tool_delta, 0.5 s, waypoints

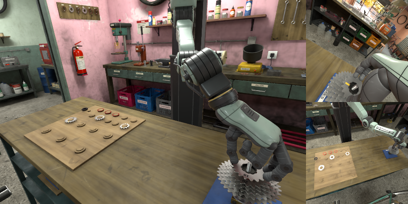R 221 299 318, 2 100 -1, 74 -2 -67, 52, tips 20 21 149, 31 90 150, 8 95 150, -13 51 68. Base. Camera 450, -2 37 93, 100 5 0

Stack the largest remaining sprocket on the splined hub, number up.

R500500508500500500486t501511499i499493499m500495499r500500500 B500500500
